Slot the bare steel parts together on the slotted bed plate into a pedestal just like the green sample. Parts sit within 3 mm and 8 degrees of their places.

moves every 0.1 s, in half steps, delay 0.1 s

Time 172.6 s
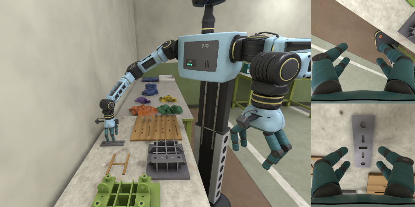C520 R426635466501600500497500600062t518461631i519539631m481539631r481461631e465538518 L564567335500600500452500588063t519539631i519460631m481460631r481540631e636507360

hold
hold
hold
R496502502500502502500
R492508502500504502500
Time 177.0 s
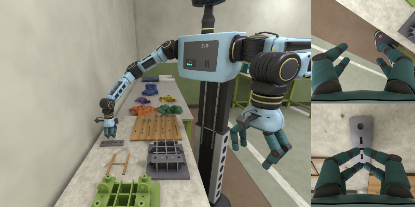C520 R426631465499600500499500600000t518489626i519505624m481507625r481494624e464537518 L564567335500600500452500588063t519539631i519460631m481460631r481540631e636507360

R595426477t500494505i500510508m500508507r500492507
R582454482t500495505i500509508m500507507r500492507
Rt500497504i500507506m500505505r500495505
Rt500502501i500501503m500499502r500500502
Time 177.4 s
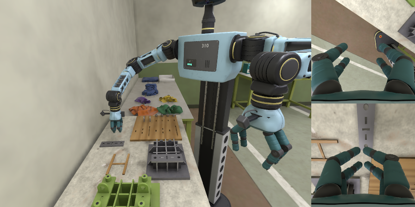C520 R438620462498600500499500600006t518486630i519509629m481511630r481489630e463530526 L564567335500600500452500588063t519539631i519460631m481460631r481540631e636507360

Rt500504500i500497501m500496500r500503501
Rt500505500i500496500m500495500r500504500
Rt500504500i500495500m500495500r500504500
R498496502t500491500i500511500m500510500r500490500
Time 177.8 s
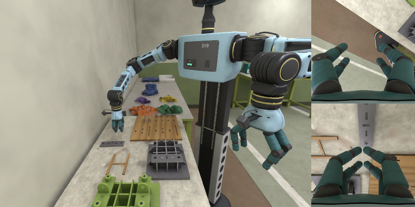C520 R439619462499600500499500600000t518491631i519507631m481508631r481491631e463530527 L564567335500600500452500588063t519539631i519460631m481460631r481540631e636507360

R492486504t500478500i500524500m500523500r500477500
R480484507t500472500i500532500m500531500r500470500
R460506509t500478500
R444534512500498500500
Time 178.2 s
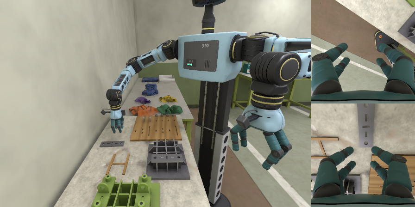C520 R438618462500600500499500600044t518469631i519530632m481529632r481470632e463529527 L564567335500600500452500588063t519539631i519460631m481460631r481540631e636507360

R436564514
R440576512r500497500
R452578511
R468570509m500501500
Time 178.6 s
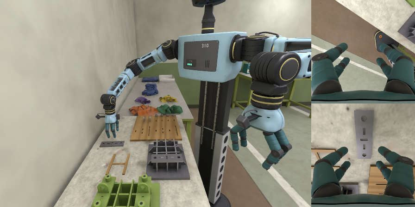C520 R428627464501600500498500600062t518461631i519539631m481538631r481461631e463533522 L564567335500600500452500588063t519539631i519460631m481460631r481540631e636507360

R482554506
R492538504
hold
R500510502
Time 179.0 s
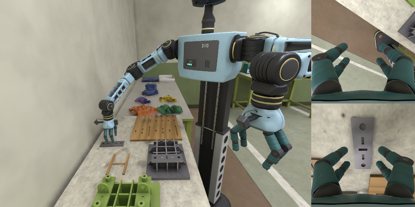C520 R425635465500600500498500600062t518461631i519539631m481539631r481461631e464538515 L564567335500600500452500588063t519539631i519460631m481460631r481540631e636507360

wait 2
R502500502
hold
R502502502
R502510502
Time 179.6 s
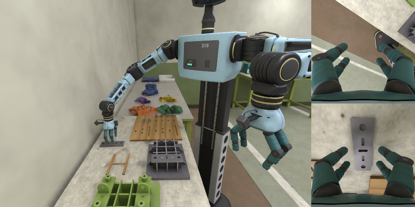C520 R425636465500600500498500600062t518461631i519539631m481539631r481461631e465539515 L564567335500600500452500588063t519539631i519460631m481460631r481540631e636507360

R502520502500498498500
R500528502
R502530500
R500530500
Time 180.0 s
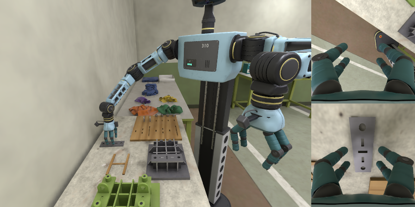C520 R425639465501600500498500600062t518461631i519539631m481539631r481461631e465540513 L564567335500600500452500588063t519539631i519460631m481460631r481540631e636507360

R502526500
R502518502
hold
hold
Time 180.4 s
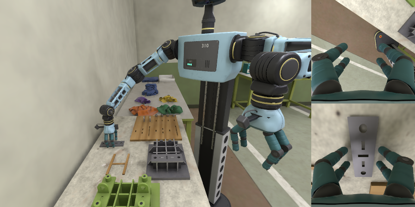C520 R425644464501600500497500600062t518461631i519539631m481539631r481461631e467543509 L564567334500600500452500588063t519539631i519460631m481460631r481540631e636507360

hold
hold
Rt500505500i500495500m500495500r500505500
hold
Rt500505500i500495500m500495500
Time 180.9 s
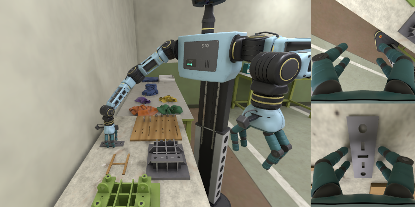C520 R425644465501600500497500600058t518463631i519538631m481537631r481462631e467543509 L564567335500600500452500588063t519539631i519460631m481460631r481540631e636507360

Rt500505500i500495500m500495500r500505500
Rt500505500i500495500m500495500r500505500
Rt500505500i500495500m500495500r500505500
Rt501500500i500495500m500495500r500505500
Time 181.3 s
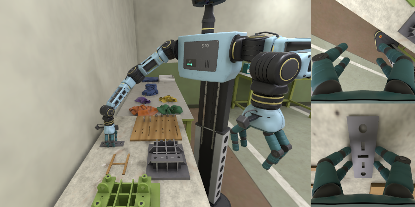C520 R425644465500600500497500600047t518469631i519532631m481532631r481468631e467543509 L564567334500600500452500588063t519539631i519460631m481460631r481540631e636507360

Rt500502499i500497499m500497499r500503499
Rt500506498i500491498m500491498r500509498
hold
hold
Rt500505500i500492499m500492499r500508499
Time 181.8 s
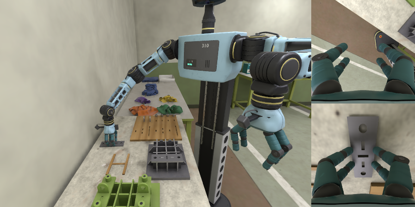C520 R425644465500600500497500600036t518473630i519526630m481526630r481474630e467543509 L564567335500600500452500588063t519539631i519460631m481460631r481540631e636507360

Rt500506500i500492499m500493499r500507499
Rt500506500i500491499m500491499r500509499
Rt500506499i500490498m500490498r500510498
Rt500507498i500488497m500488497r500511497
Ri500487496m500487496r500513496
Rt500508498i500486496m500486496r500514496
Rt500509497i500484495m500484495r500515495
R500500502t500510497i500483495m500483495r500517495
R500494502t500511497i500482494m500482494r500518494
R500476502t500512497i500480494m500480494r500519494
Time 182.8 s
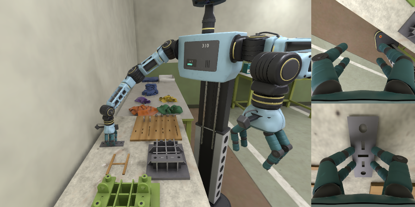C520 R425643464500600500497500600032t518476630i519524630m481524630r481476630e467543509 L564567334500600500452500588063t519539631i519460631m481460631r481540631e636507360

R502454502t500513496i500479493m500479493r500520493
R504426502t500514496i500478492m500478492r500522492
R514404500i500477491m500477491r500523491
R536392495t500515495i500476491m500475491r500524491
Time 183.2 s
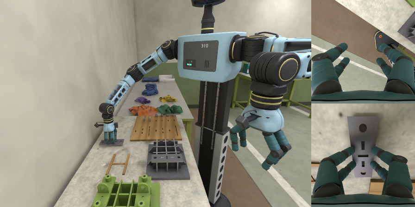C520 R424639464500600500497500600032t518476630i519524630m481524631r481476630e465540513 L563567334500600500452500588063t519539631i519460631m481460631r481540631e636507360

R564394486t500516495i500474490m500474490r500526490
R591412480t500517494i500473489m500473489r500527489
R613432473500502498500t500518493i500472488m500472488r500528488
R627454471t500519493i500471487m500471487r500529487
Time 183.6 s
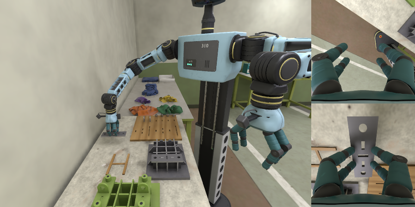C520 R432623463500600500497500600032t518476630i519524631m481524631r481476630e463532523 L564567335500600500452500588063t519539631i519460631m481460631r481540631e636507360

R635468468i500470487m500470487r500530487
R639478468500502498500t500520493i500468486m500468486r500531486
R639484468t500521492i500467485m500467485r500532485
R639486468t500522491i500466484m500466484r500533484
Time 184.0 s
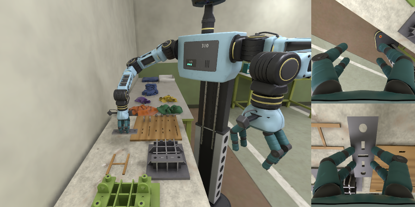C520 R452617457500600500498500600032t518476630i519524631m481524631r481476630e463531527 L564567335500600500452500588063t519539631i519460631m481460631r481540631e636507360

R639488466t500523491i500465483m500465483r500534483
R639488466500502500500
R639490468e507534454
R639490468
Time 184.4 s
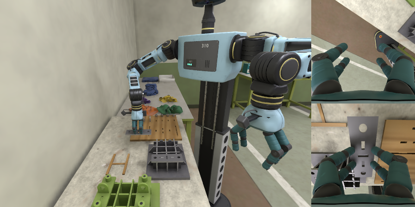C520 R474615452500600500499500600032t518476630i519524631m481524631r481476630e464535524 L564567335500600500452500588063t519539631i519460631m481460631r481540631e636507360

R637492468500502498500
R631498470
R619504473
R599512477
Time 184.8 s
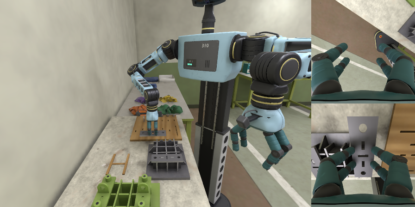C520 R495615446500600500500500600032t518476630i519524631m481524631r481476630e466542515 L564567334500600500452500588063t519539631i519460631m481460631r481540631e636507360

R580518484
R552522491
R530520495
R516514500
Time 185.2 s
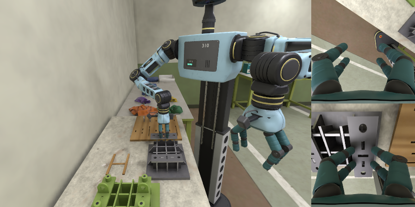C520 R509618443500600501501499600032t518476630i519524631m481524631r481476630e471548507 L564567334500600500452500588063t519539631i519460631m481460631r481540631e636507360

hold
hold
hold
hold
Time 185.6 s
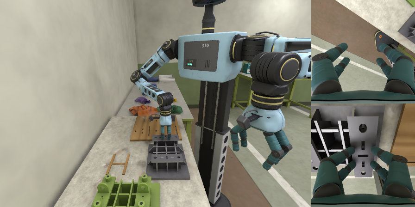C520 R511620442501600500500500600032t518476630i519524631m481524631r481476630e472549506 L564567334500600500452500588063t519539631i519460631m481460631r481540631e636507360

hold
hold
R498496504
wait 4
R500500504
R500502502500502500500
R500504502
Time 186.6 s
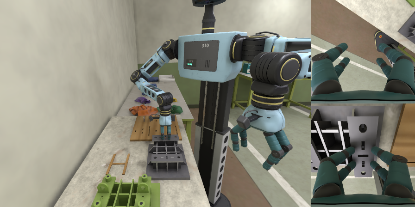C520 R511620442501600500500500600032t518476630i519524631m481524631r481476630e472549506 L564567334500600500452500588063t519539631i519460631m481460631r481540631e636507360

R500506502
R500508502
R500510504
R500512504
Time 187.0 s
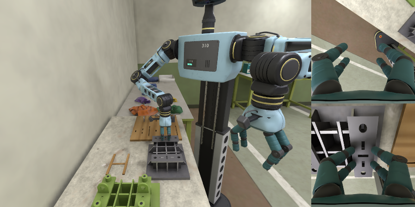C520 R511622442501600500501499600032t518476630i519524631m481524631r481476630e472550506 L564567334500600500452500588063t519539631i519460631m481460631r481540631e636507360

R500512504
R500512502
R502510502
R500510502
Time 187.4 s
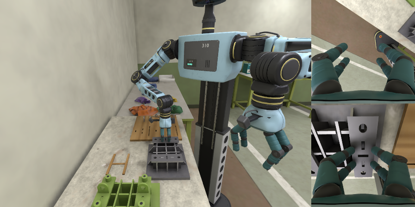C520 R511624442501600500501500600032t518476630i519524631m481524631r481476630e473550506 L564567334500600500452500588063t519539631i519460631m481460631r481540631e636507360

hold
hold
R500500504498500500500
hold
hold
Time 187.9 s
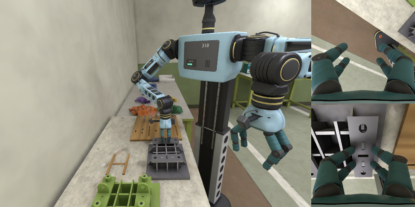C520 R511625442501600500501500600032t518476630i519524630m481524631r481476630e473551506 L564567334500600500452500588063t519539631i519460631m481460631r481540631e636507360

R500496502
R500496502500500500500
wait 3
R500500502t500520493i500469486m500469486r500531486
Rt500506498i500486495m500486495r500514495
Rt500491501i500507500m500507500r500493500
Rt500485501i500515501m500515501r500485501
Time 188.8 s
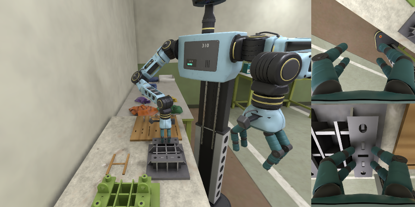C520 R511625442501600501501499600032t518476630i519524630m481524630r481476630e473551506 L564567334500600500452500588063t519539631i519460631m481460631r481540631e636507360

Rt500483501i500518501m500518501r500482501
Ri500513500m500513500r500487500
Rt500497500i500505500m500505500r500495500
hold
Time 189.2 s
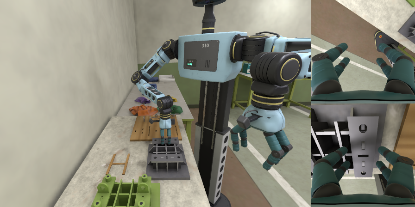C520 R511625442501600500501500600064t518459631i519540631m481540631r481460631e473551506 L564567334500600500452500588063t519539631i519460631m481460631r481540631e636507360

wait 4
R496490506500502500500
R488476512500504500500
R471466525498512500500
R447462541500524500500
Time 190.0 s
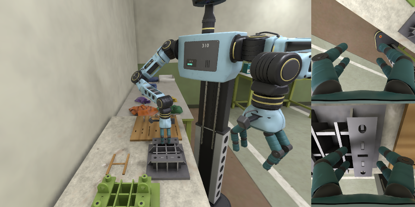C520 R510624443501600500502500600063t518460631i519540631m481540631r481460631e472550507 L564567334500600500452500588063t519539631i519460631m481460631r481540631e636507360

R428468560500534500500
R416478574500542500500
R414488582500546500500
R418496586500548500500
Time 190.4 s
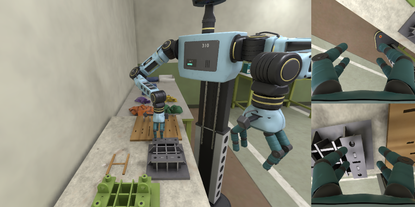C520 R501618450501600500518500598063t518460631i519540631m481540631r481460631e469544518 L564567334500600500452500588063t519539631i519460631m481460631r481540631e636507360

R422500588500550500500
R430502592500550500500
R437504594502550500500
R445506596502548500500
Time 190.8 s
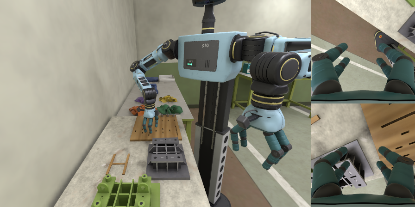C520 R488618464501600499543500590063t518460631i519540631m481540631r481460631e468535533 L564567335500600500452500588063t519539631i519460631m481460631r481540631e636507360

R453506597502548500500
R459506601500550502500
R467506603500550502500
R473504605500550500500
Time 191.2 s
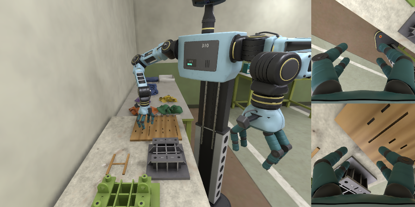C520 R480619479501600499566500575063t518460631i519540631m481540631r481460631e470525545 L564567335500600500452500588063t519539631i519460631m481460631r481540631e636507360

R481504607500548500500
R489504608502548500500
R497506610502548500500
R503506612502550500500
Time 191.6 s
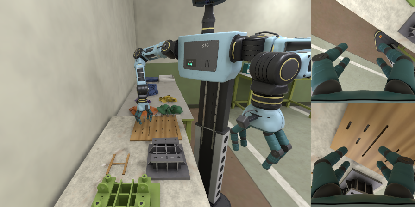C520 R476620496500600499584500555063t518460631i519540631m481540631r481460631e474514553 L564567335500600500452500588063t519539631i519460631m481460631r481540631e636507360

R509506614500550500500
R517508616500550500500
R525512617500548500500
R531516615500546500500
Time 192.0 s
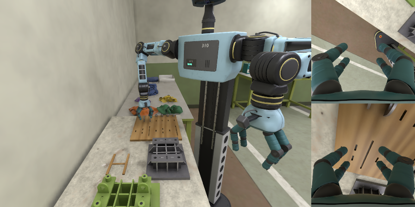C520 R477621513500600499595500530063t518460631i519540631m481540631r481460631e477503557 L564567335500600500452500588063t519539631i519460631m481460631r481540631e636507359

R533522605500542500500
R532528589502534498500
R526530567502526498500
R519530543
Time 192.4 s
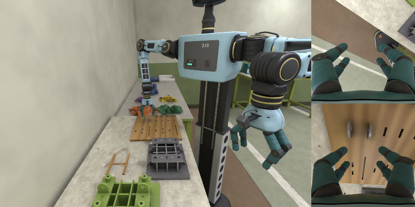C520 R482624530500600499600500506063t518460631i519540631m481540631r481460631e479499559 L564567335500600500452500588063t519539631i519460631m481460631r481540631e636507359

R513524524500508500500
hold
hold
R502502502
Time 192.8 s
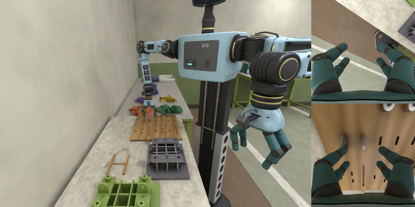C520 R484629535501600499600499499063t518460631i519540631m481540631r481460631e479501559 L564567335500600500452500588063t519539631i519460631m481460631r481540631e636507359

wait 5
R502500500
hold
hold
R502508500t500512500i500488500m500488500r500512500
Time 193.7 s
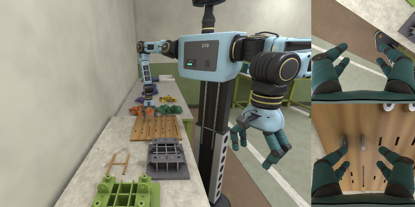C520 R484629535500600500600500499063t518460631i519540631m481540631r481460631e479501559 L564567335500600500452500588063t519539631i519460631m481460631r481540631e636507359

R502518500
R502530500t500512500i500488500m500488500r500512500
R502536502t500512500i500488500m500488500r500512500
R502540502t500511500i500488500m500488500r500512500
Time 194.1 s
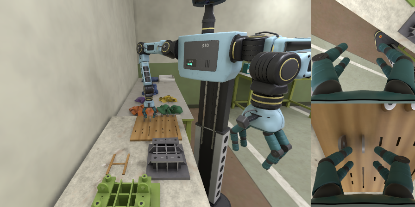C520 R484631535500600499600500499042t518471631i519530631m481530631r481470631e479504559 L564567335500600500452500588063t519539631i519460631m481460631r481540631e636507359

R504540502502502502500t500507498i500489497m500489497r500511497
R504538500t500504500i500496500m500495500r500504500
R502532500t500506498i500491497m500490497r500509497
R502520500t500514495i500480492m500480492r500519492
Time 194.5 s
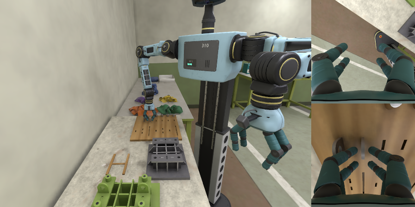C520 R484638535500600500600500499020t518482630i519518630m481518630r481482630e477510557 L564567335500600500452500588063t519539631i519460631m481460631r481540631e636507359

R502510500500500500500t500503499i500496499m500496499r500504499
Rt500496502i500505502m500506502r500495502
Rt500492504i500511505r500490505
Rt500495502i500508503r500493503
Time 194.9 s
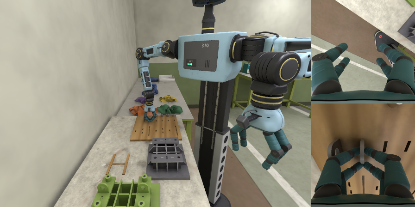C520 R484640535500600500600500498008t518487629i519511628m481510628r481490628e477512556 L564567335500600500452500588063t519539631i519460631m481460631r481540631e636507359

Ri500503501
hold
Rt500505500i500494500m500496501r500504501
Ri500495500r500504500
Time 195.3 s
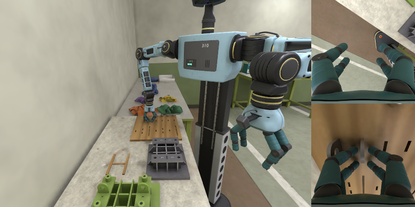C520 R484640535500600500600500499019t518482631i519518631m481517631r481483631e477513556 L564567335500600500452500588063t519539631i519460631m481460631r481540631e636507359

Rt500505500i500495500r500505500
Rt500506500i500495500m500495500r500506500
Rt500505500i500495500m500494500
Rt500505500i500495500m500494500r500505500
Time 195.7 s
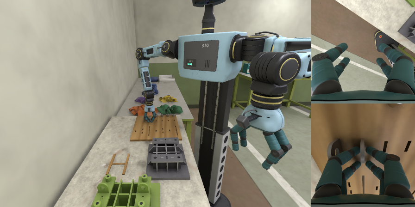C520 R484640535500600500600500499008t518488631i519512631m481513631r481488631e477512556 L564567335500600500452500588063t519539631i519460631m481460631r481540631e636507359

Ri500497500m500494500r500506500
R502500502t500505498i500492497m500493497r500507497
Rt500515492i500477487m500479488r500521488
Rt500524485i500465475m500468476r500532476
